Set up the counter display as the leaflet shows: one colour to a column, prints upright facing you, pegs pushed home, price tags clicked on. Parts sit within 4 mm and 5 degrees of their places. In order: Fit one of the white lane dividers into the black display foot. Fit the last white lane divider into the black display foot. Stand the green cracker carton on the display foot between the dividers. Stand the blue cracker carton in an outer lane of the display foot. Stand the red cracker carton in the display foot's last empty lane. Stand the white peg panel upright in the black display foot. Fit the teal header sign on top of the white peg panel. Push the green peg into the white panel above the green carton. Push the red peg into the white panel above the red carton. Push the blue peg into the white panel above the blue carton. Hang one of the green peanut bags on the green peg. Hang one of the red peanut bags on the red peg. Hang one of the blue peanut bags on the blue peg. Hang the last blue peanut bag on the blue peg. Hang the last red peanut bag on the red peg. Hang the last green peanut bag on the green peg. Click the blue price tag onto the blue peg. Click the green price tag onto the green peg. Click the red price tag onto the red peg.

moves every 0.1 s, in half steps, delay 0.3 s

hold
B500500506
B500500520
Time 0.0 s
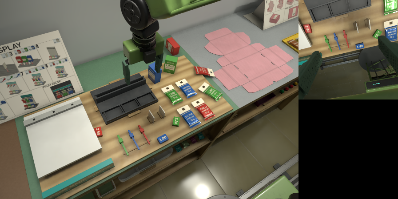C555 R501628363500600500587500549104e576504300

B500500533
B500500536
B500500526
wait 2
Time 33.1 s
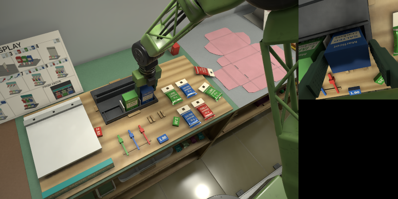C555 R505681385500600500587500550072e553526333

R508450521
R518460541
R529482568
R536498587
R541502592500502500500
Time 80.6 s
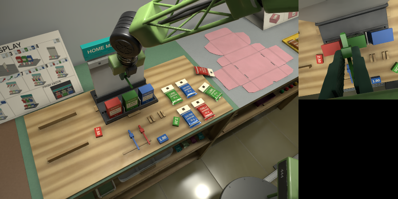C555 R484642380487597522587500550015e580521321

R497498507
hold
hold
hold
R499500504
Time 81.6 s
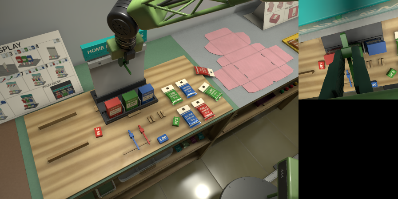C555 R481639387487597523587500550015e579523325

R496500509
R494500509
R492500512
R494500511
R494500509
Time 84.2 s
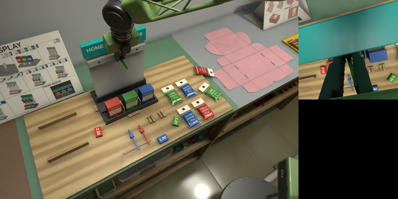C555 R478639393487597522587500550018e576526328

R500492500
R503472495
R512460477502500502500
R529468448504500501500
R541486425506502501500
R546508416506502501500
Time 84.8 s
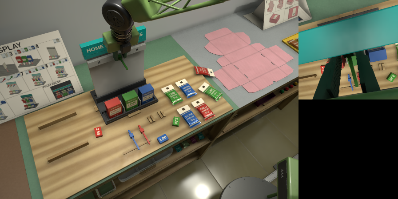C555 R479634391487596523587500550025e579523326

R545528414506500499500
R544546417
R540560421502498498500
R541566423502498498500
R538568422500498498500
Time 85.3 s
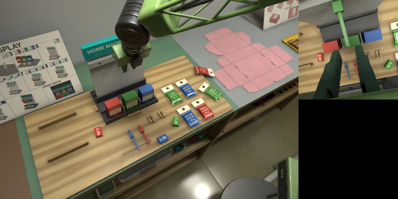C555 R491638369487595528587498549025e588514312

R541566423500496498500
R539568424498496498500
R538568422498496498500
R536570428496496499500
R528574442494498499500
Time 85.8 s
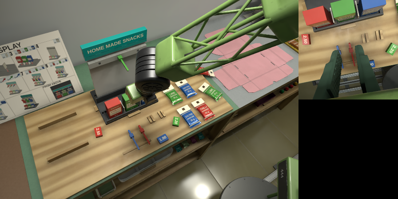C555 R501655350487595529586496551025e587513304

R516582467494502499500
R501588494494504499500
R492582510494506501500
R488560514496506501500
R494534509498504500500
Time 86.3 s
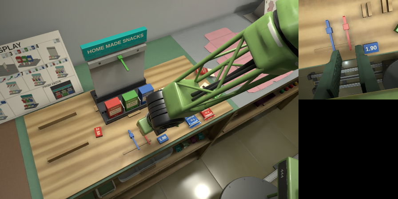C555 R508676335487596525585498552025e576520303

R497514507
hold
hold
hold
R496514509
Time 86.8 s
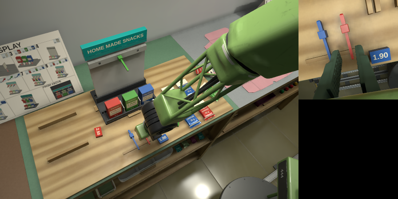C555 R506687338488597523587499549025e568525307

R489528518
R486540525
R488540525500498500500
R490540522
R489536516
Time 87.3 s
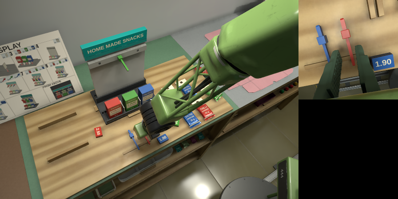C555 R504692341488597523587499549025e564529310

R494524511
R495514507
hold
hold
R500500500
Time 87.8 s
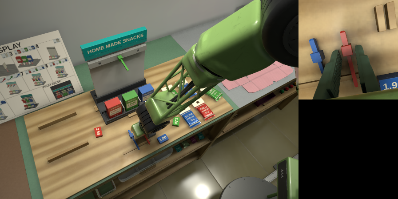C555 R502701345488597523587499550025e558535315

hold
R500500500500500500475
hold
hold
hold
R500496500
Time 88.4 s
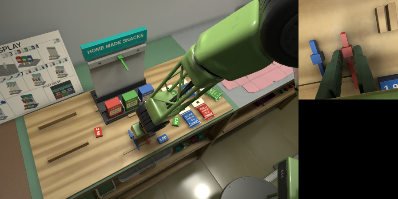C555 R502701345488597523587499550015e558535315

R498476502
R493452507
R477432518
R459422530
R450418538
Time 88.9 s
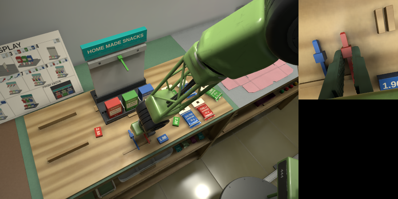C555 R501695346488597523587499550015e561532314

R450418538
R448420540
R448418540
R448418540
R448420540
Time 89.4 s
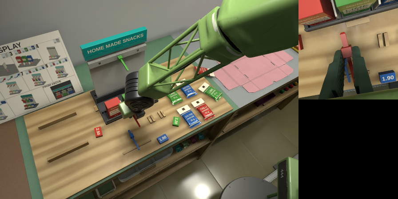C555 R488673355488597523587499550015e569526314

R448420540
R448420540
R448420540
R450426540
R462452537
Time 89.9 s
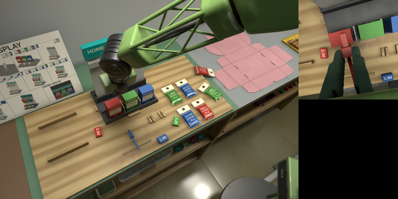C555 R473648367488597523587499550015e571525316

R474480533
R485496519500500502500
R495498505
hold
hold
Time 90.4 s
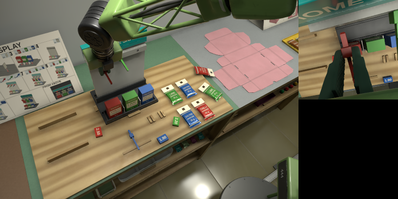C555 R465639375488597522587500550015e569528320

hold
R499500504
R496500509
R494500511
R496500509
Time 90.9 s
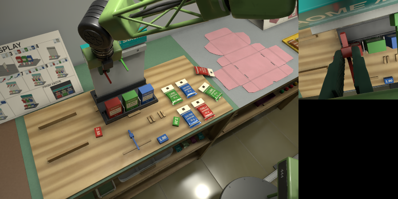C555 R465639376487597523587500550015e569528320

R496500509
R494500511
R494500511
R494500509
R496500509
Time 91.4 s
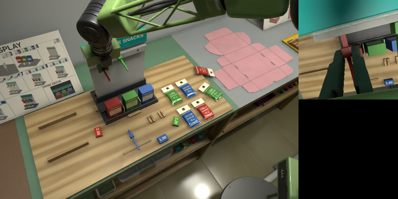C555 R463639378487597523587500550015e568529322

R496500511
R494498509
R494500509
R494500509
R496500509
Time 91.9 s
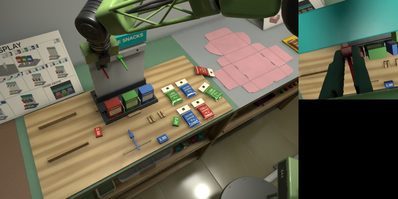C555 R462639381487597523587500550015e566531323

R496500509
R495500507
R497500505
hold
hold
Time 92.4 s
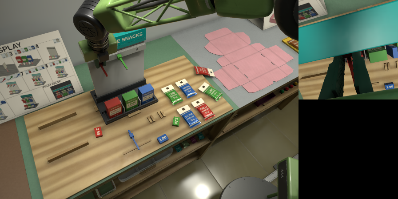C555 R461639383488597522587500550015e565532325

R500500500500500500500
hold
hold
hold
R500500500
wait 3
R500500500500500500510
hold
hold
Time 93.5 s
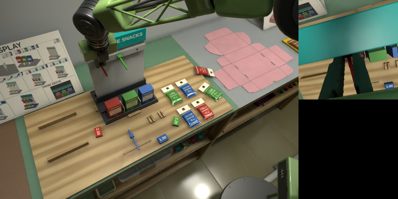C555 R461639383488597522587500550015e565532325

hold
R500498500
R503480495
R508462486
R523462459502500502500
R540480432
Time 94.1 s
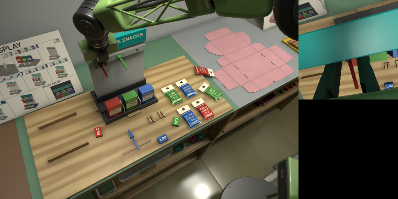C555 R461637382488597522587500550025e566532324

R552500417500500500500
R552520417
R550542420
R551554424
R550564428
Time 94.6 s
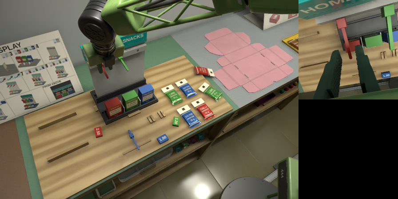C555 R470633367487596523587500550025e576521313

R548568428
R548568428
R550566428
R550566428
R548568430
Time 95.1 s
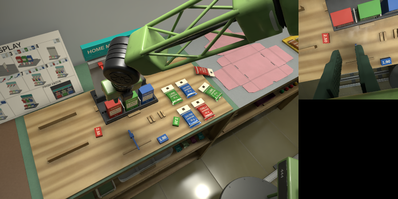C555 R484650347487596523587500550025e579517304

R538574442
R527580460
R512586488
R500586510
R493570520
